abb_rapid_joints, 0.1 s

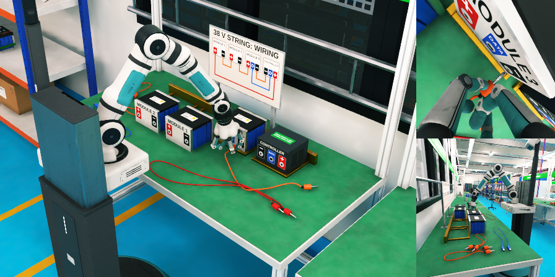R joints 19 27 117 16 21 61, 571 -148 52, 29 0 -96, -6 -100 -2, 22, tips 0 -5 142, -20 7 93, 10 22 147, -12 23 149, -26 -8 108. Torso joints 632. Base. Camera -927 -1485 1394, 60 59 -54, 70 -71 1
MoveAbsJ [18.8,26.6,117.4,15.6,20.7,60.9], vmax, fine, tool0;
g_MoveTo 21.5;
Set_thumb [0.0,-5.5,141.6];
Set_index [-20.2,6.5,92.8];
Set_middle [10.4,22.5,147.3];
Set_ring [-11.8,23.2,148.8];
Set_little [-25.6,-8.1,108.4];
Set_torso [632.4];
Set_base [0.0,0.0,0.0];

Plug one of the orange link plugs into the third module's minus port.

MoveAbsJ [18.6,26.9,117.0,16.0,20.1,61.2], vmax, fine, tool0;
g_MoveTo 6.5;
Set_thumb [0.0,16.6,122.4];
Set_index [-20.3,6.6,92.8];
Set_middle [2.3,3.3,136.9];
Set_ring [-3.1,3.5,138.1];
Set_little [-26.3,-8.1,108.7];
Set_base [0.0,0.1,0.0];
